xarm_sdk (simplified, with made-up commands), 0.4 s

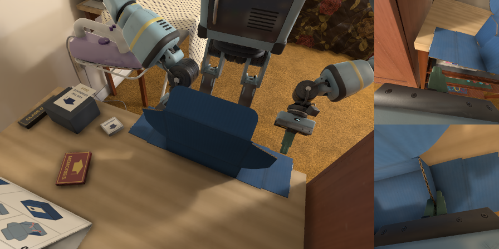R 453 -104 17, 22 -2 -98, -9 -100 0, 3. L 379 254 -10, 82 -7 -57, -8 -100 0, 0. Base. Camera 838 43 565, -60 -17 -78, -33 94 4
right.set_servo_cartesian([453.3, -104.3, 16.7, -179.9, -12.5, -5.3])
right.set_gripper_position(21)
left.set_servo_cartesian([379.4, 253.9, -10.0, 179.8, -55.5, -4.5])
left.set_gripper_position(0)
base.move(0.0, 0.0, 0.0)

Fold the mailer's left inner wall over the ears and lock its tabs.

right.set_servo_cartesian([452.6, -107.0, 7.9, -180.0, -12.5, -5.3])
right.set_gripper_position(0)
left.set_servo_cartesian([410.2, 253.0, 7.4, 180.0, -55.4, -4.8])
base.move(-0.1, -0.1, 0.0)
